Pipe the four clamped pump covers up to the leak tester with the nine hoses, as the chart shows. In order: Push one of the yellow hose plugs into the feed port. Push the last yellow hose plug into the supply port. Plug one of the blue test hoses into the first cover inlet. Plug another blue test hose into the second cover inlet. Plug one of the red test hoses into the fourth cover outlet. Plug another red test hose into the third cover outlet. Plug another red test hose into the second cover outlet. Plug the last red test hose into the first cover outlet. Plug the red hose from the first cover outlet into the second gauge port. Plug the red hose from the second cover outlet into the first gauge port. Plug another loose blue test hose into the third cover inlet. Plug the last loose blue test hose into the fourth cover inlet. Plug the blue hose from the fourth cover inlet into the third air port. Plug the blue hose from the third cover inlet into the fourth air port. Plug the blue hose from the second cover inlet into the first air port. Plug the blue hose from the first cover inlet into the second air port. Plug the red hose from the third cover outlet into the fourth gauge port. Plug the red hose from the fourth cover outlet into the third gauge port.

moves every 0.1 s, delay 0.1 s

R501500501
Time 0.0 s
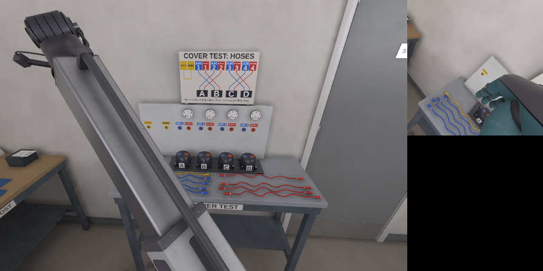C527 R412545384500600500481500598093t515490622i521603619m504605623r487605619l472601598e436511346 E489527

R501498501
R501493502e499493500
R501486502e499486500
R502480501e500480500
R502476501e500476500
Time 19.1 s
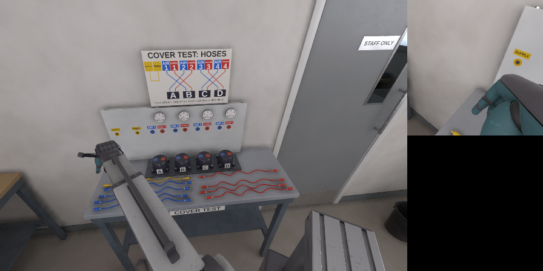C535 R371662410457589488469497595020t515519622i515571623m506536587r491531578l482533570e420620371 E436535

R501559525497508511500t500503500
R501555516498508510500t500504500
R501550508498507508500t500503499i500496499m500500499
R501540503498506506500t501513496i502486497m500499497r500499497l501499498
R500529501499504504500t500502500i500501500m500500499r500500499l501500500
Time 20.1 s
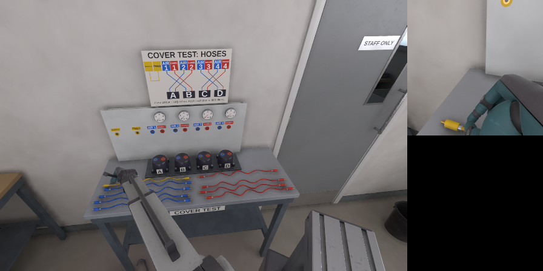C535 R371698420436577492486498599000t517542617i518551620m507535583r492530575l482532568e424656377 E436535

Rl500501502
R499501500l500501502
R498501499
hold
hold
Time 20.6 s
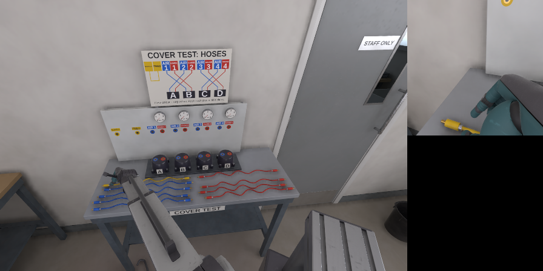C535 R371698420436577492486498599008t515529622i515566623m506536586r491531578l482532570e424657377 E436535

hold
R494505502500501500500
R487510504
R482514505500501500500
R482515504500501500500
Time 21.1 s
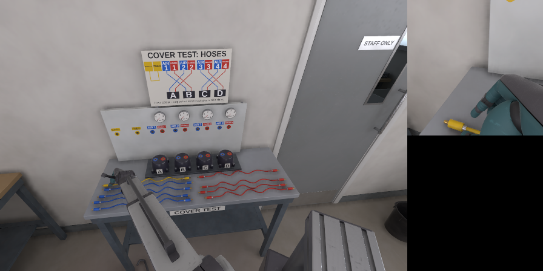C535 R367701420436577493487498599008t515528622i515567623m506536586r491531578l482532571e421658378 E436535

R485515502
R490514501500501500500
R494512501
R496509500
R498506500
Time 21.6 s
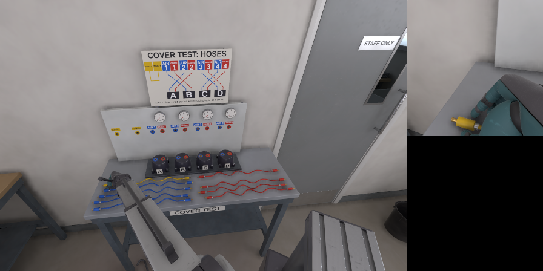C535 R362708421436577494488498599008t517529622i515567623m506536586r491531578l482532571e415665379 E436535

Rt497499500
R498504500
Rt495498500
R498503500t495500501i500498500
R498502500500500500500t496503500i501494499
R499501500500500501500
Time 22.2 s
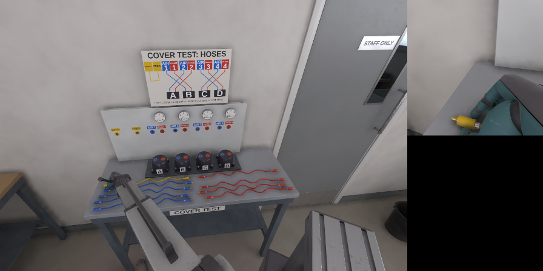C535 R361708421436577494488498599006t518530622i515566623m506536586r491531578l482532571e414665379 E436535

Rt497504500
R499502501i500501500
R499503501t497504500i499503500
Rt497504500i499503501
Rt497504500i499503501
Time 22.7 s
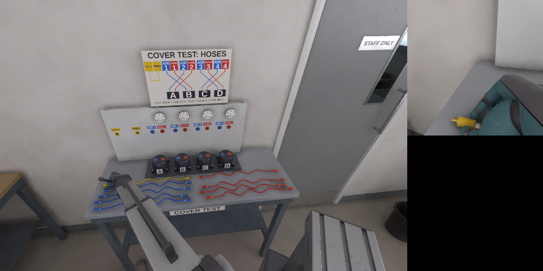C535 R361708421435576494488498599001t518534622i516563622m506536586r491531578l482532571e415666379 E436535

R499503501t497504500
Rt497505500i500498500
Ri501496500
R499503501t497505499i501495499
Rt497505498i501495499r500500499l501500500
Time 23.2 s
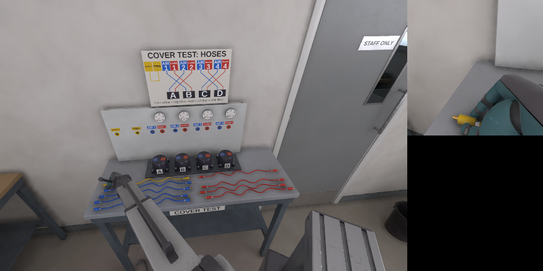C535 R361708421435576494488498599000t519538623i516564622m506536586r491531578l482532571e415666379 E436535

Rt499518491i503482495m500499497r500499497l501499497
Rt500529484i505471489m500498496r500499496
Rt501531482i506467486m500498496r500499496l502499496
Rm501498496r500499496l502499496
Rm501498496r500499496l502500496
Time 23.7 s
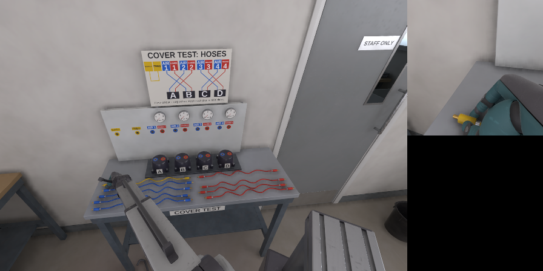C535 R361709421435576494488498599000t519541621i516562622m506534583r492530575l483531567e415666379 E436535

Rm501499496r500499496l501499496
Rm500499496r500499496l501499496
Rm500499496r500499496l500499496
Rm500499496r500499496
Rm500499496r500499496l500500498
Rm500499496r500499496l501501498
Ri506467486m500499496r500500496l502500505
Rl501500505
hold
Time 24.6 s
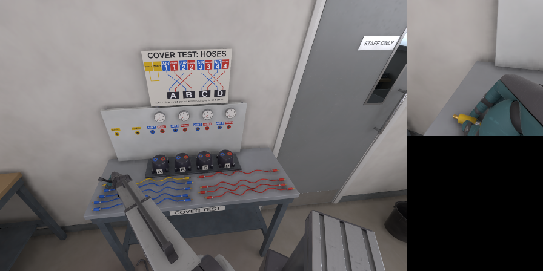C535 R361709421435576494488498599000t519541621i516562622m507532573r492528567l484530559e415666379 E436535

Rl501500505
hold
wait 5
R499492500
R499481501499500500500
R500470501498501501500
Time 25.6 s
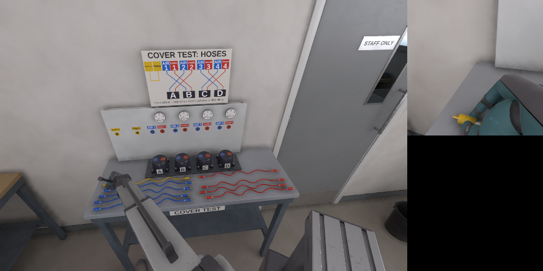C535 R361706421435576494488498599000t519541621i516562622m507531572r493528568l483529562e415665379 E436535

R502465502496504502500
R504460504492509505500
R505458507487514508500
R506456508485517509500
R507456508484519509500
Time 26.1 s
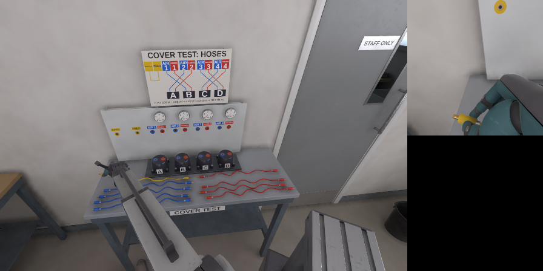C535 R363686423428569493503513599000t519541621i516562622m507531572r493528568l483529562e416648379 E436535

R507455508485520509500
R506456507486521510500
R506457507487522510500
R506458507488522509500
R505462509489522509500
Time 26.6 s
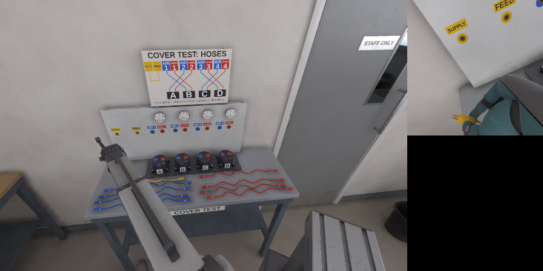C535 R366664427418557505531538587000t519541621i516562622m507531572r493528568l483529562e416627380 E436535

R505469513489522508500
R505481521489522507500
R505491529490522506500
R505497532491523505500
R504498531492522504500
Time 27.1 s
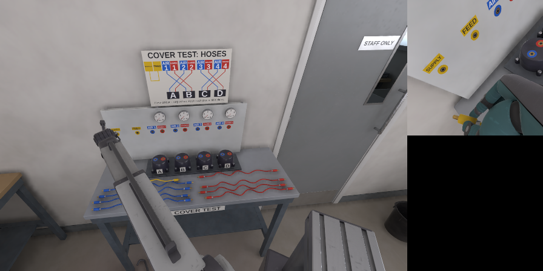C535 R369650439418548530556560556000t519541621i516562622m507531572r493528568l483529562e412614385 E436535

R502500526493519503500
R500503522494517502500
R499506519495515502500
R497508518496514502500
R496509517496514501500
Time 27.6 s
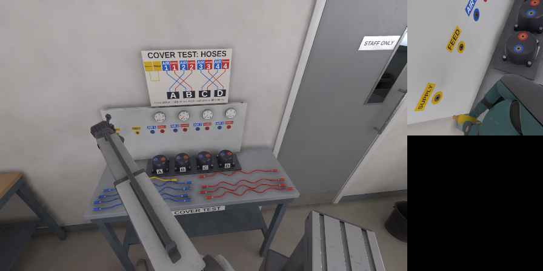C535 R371652452429549550567569528000t518541621i516562622m507531572r493528568l483529562e404612396 E436535

R496508517496513501500
R497508515497512501500
R498506512498510500500
R498504506498506500500
hold
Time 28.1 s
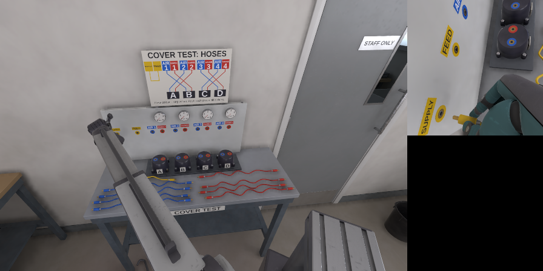C535 R370655459439551561570571511000t518541621i516562622m507531572r493528568l483529562e395613404 E436535

hold
hold
hold
hold
hold
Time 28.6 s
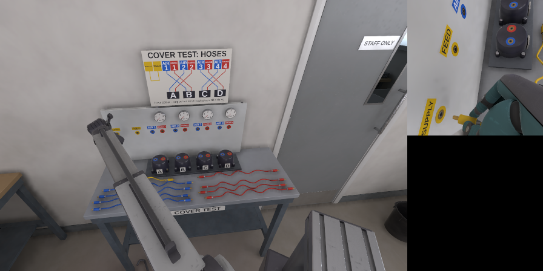C535 R370656460440552561570571509000t518541621i516562622m507531572r493528568l483529562e395614405 E436535

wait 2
R499499506499499500500
R499497512497498500500
R499497514497498499500
R499498513498499500500
R498499510499499500500
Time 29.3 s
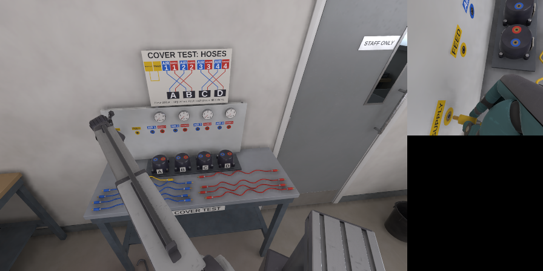C535 R369655464439554558570571508000t518541621i516562622m507531572r493528568l483529562e394612410 E436535

R498499506
hold
hold
R499500501
hold
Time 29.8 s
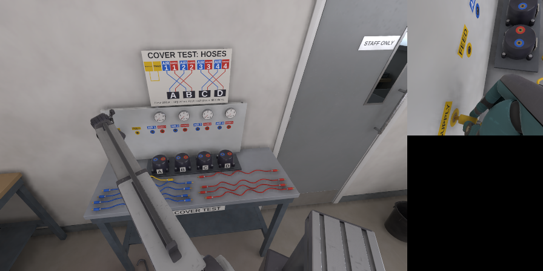C535 R369655466439554557570571508000t518541621i516562622m507531572r493528568l483529562e394611413 E436535

R499500502
R499500503
R499500504
R499500504
R498500505
R498500506500500500500
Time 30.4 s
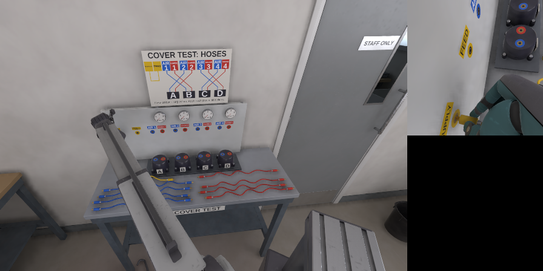C535 R369655467439554557570571508000t517541621i516562622m507532572r493528568l483529562e394611414 E436535

R498500506
hold
hold
hold
Rt502522488i504474491r500500498l500500502
R498501503t501508497i502491498r500500499l500500501
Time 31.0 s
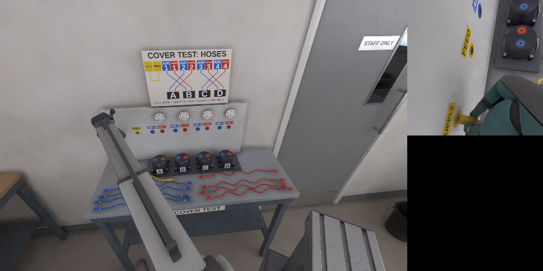C535 R369655468439555557570571508000t516541621i516562622m507532572r493528568l483529562e394611415 E436535

R498501502t500499500i499500500r499500500l501500500
Ri497501500r500500501l501500499
R499500501t501499500r499500500
R500500499t501499500i499500500r500500499
R501498498t501497500i499502500r500500499
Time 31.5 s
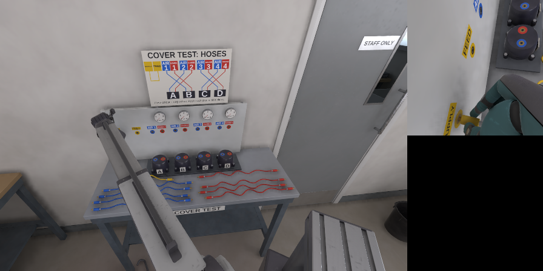C535 R369655468439555557570571508000t516540621i516565623m507531572r493528568l482529562e394611415 E436535

R504495498t500490500i499506500m500501503r500501503l501501502
R508491497t499489500i499507500m500502507l500502504
R512489496t499492501i500504500m500501506l500501504
R513488495t499496501i500499500m499503510r499501503l500503505
R512489495r499501503l500502504
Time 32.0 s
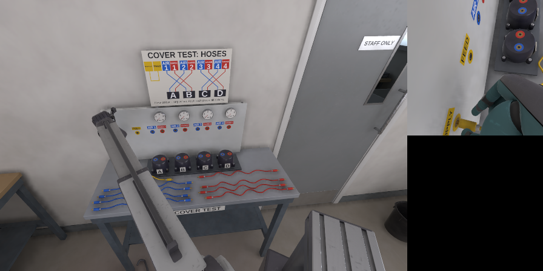C535 R372652467439554557570571508008t516530621i515571623m507533577r493529571l482530565e397609413 E436535

R507493497i500497500m499502506r499501503l500502504
Rm500501503r499501503
Rm500501503r500501503l501501502
Ri500499500l501501502
Rt506499500i504501500m500497504r500498505l502497502
Ri506501500m500501508r499502510l502498504
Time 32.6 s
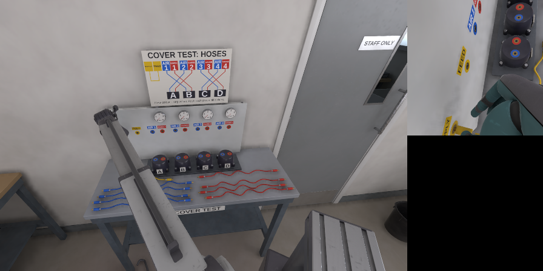C535 R375649465439554557570571508009t515528622i515568623m506536586r492531577l482532570e400606412 E436535

Ri505500500m499512515r498510516l499504510
Rt502499500m499513516r498511516l497508513
Rm499515514r498513515l496509513
Rm499517512r499515513l497509511
Rm499518511r499516512l499507508
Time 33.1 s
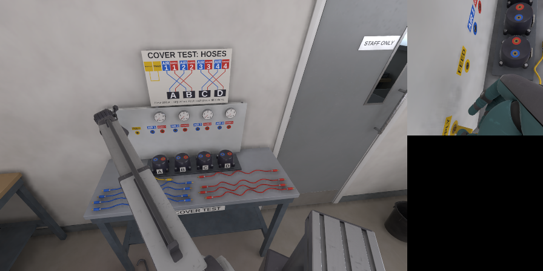C535 R375649465439554557570571508016t521527622i521567623m505547605r489541597l480537583e400606412 E436535

Rm499514509r499516510l499506507
Rm499509506r499512507l500504506
Rm500507505r499509506l500504505
Rm500506505r500507505l500504505
Rm500506505r500506504l499505505
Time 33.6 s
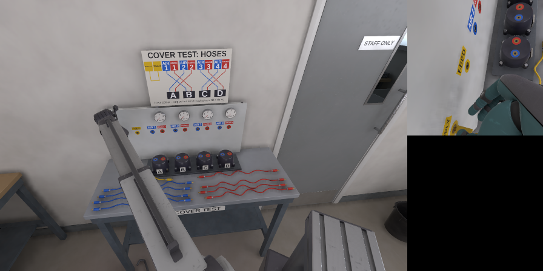C535 R375649465439554557570571508026t521527622i521567623m504567618r488562612l479546595e400606412 E436535

Rm500505504r500506504l499505504
R499500500500500501500m500503502r500506504l499505504
R499501499500501505500r500506503l499505504
R499503499500501510500r500504502l499504503
R499505498500502513500l499505503
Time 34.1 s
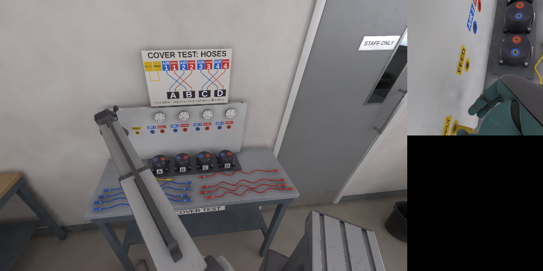C535 R375649465437553558568573508029t521526622i521567623m504574623r488572618l477553601e401606411 E436535

R498506497500502515500l499505503
R498507497500502516500l499505502
R499507498500503516500l499506502
R498506497500503515500l499506502
R497506497499503515500
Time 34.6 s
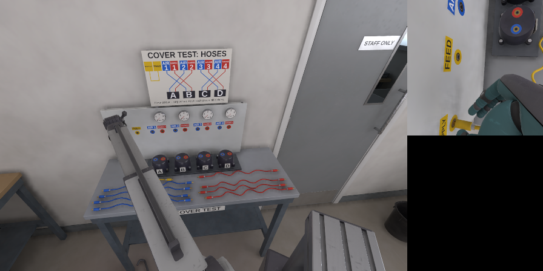C535 R374651464428535561547588505029t521526622i521567623m504574623r488574619l476561605e409612409 E436535

R497506497499504515500l499505501
R498506498499504515500l499506501
R498506497499504515500l499507501
R497507497499504515500l499507500
R496507496498505515500l498507500
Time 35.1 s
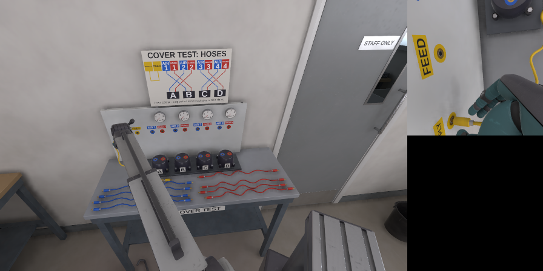C535 R373654463426515565521598501029t521526622i521567623m504574623r488575619l474569608e415620406 E436535

R496506496498505515500
R495505496498504514500r499500500
R495505497498504512500l499503500
R495503497499504510500
R495501498499503509500
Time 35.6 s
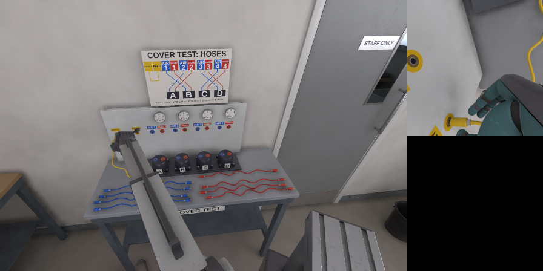C535 R372656462430499572495600497029t521526622i521567623m504574623r488574619l473574608e419628404 E436535

R494500498499503509500
R494500499499503508500
R494500499499503508500
R493500499499503508500
R494499499499503508500
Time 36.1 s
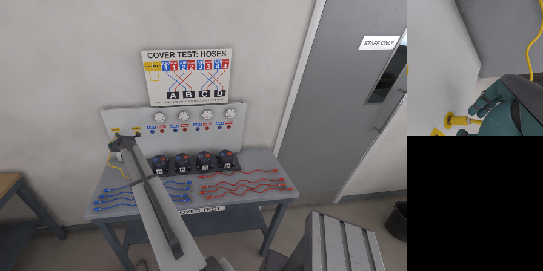C535 R370656462436490576479598495029t521526622i521567623m504574623r488574619l473574608e419632402 E436535

R494499499499503508500
R493499499499503508500
R493500499498503508500
R493500499498503508500
R494499499499503507500
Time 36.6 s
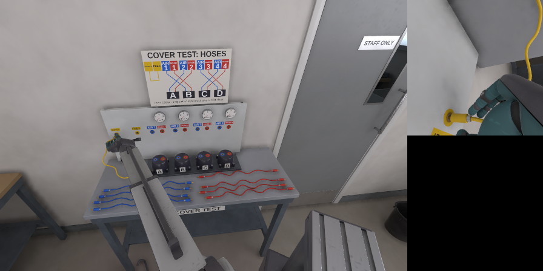C535 R369655462443483580464593495029t521526622i521567623m504574623r488574619l473574608e418635400 E436535

R495499499499502504500
hold
R496499499
hold
R495499498
R492500497
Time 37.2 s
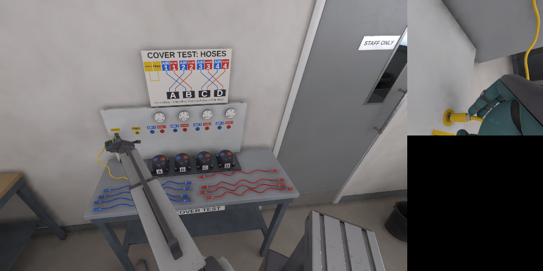C535 R368655462447480582458591494029t521526622i521567623m504574623r488574619l473574608e418636400 E436535

R489501497
R490501497
R493501497
hold
hold
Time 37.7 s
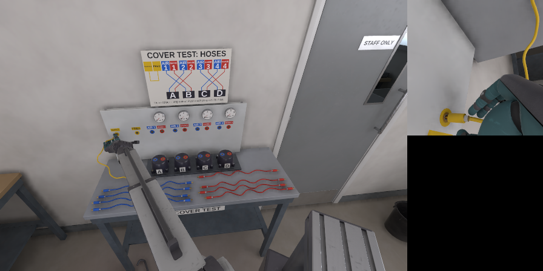C536 R366658462447480583458591495029t521526622i521567623m504574623r489572619l473574608e415639400 E436535

hold
hold
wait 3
Rt500512500i501489498
Rt500518498i500485497
Ri500485497
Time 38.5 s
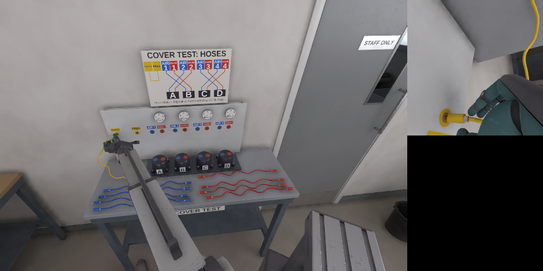C536 R366658462447480583458591495022t521531622i521563622m504574623r489572619l473574608e415639400 E436535

Ri499489497
R495499497501500500500
hold
hold
Rt501503499
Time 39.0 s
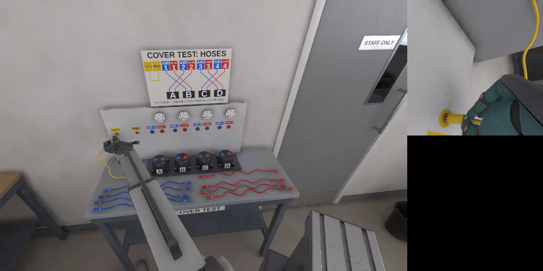C536 R366658462448480583458590495010t521542621i521559622m504574623r490570619l473574608e415640399 E436535

hold
hold
Rt500485501i500509501
Rt500482501i500514502
Rt500486501i500513502
Ri500505501
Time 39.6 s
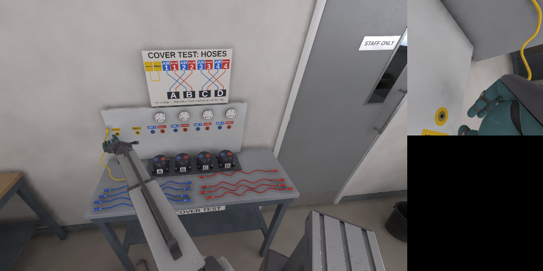C535 R366655461447480582458591495026t521529622i521565622m504574623r488574619l472576607e416637399 E436535

hold
hold
hold
hold
hold
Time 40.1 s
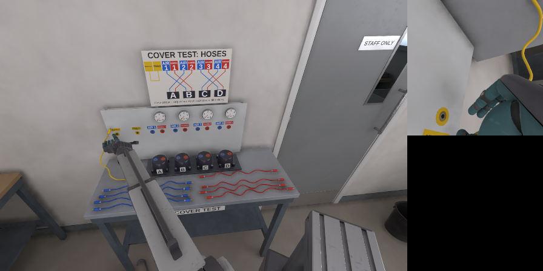C535 R366655461447480582458591495030t521526622i521568623m504574623r488574619l472576607e415637399 E436535

hold
hold
hold
hold
R499499500
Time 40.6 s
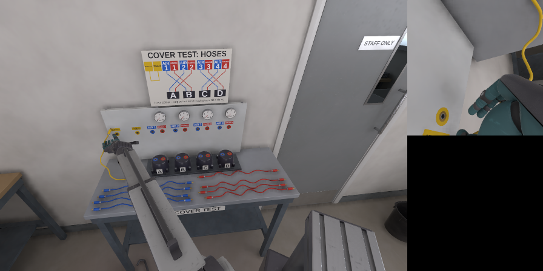C535 R366655461447480582458591495030t521526622i521568623m504574623r488574619l472576607e415637399 E436535

R498499500
hold
hold
R499500500
hold
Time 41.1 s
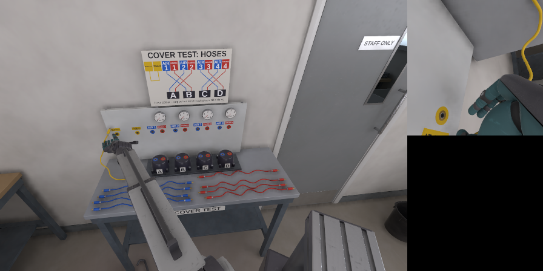C535 R365655461447480582458591495030t521526622i521568623m504574623r488574619l472576607e415637399 E436535

hold
hold
hold
hold
hold
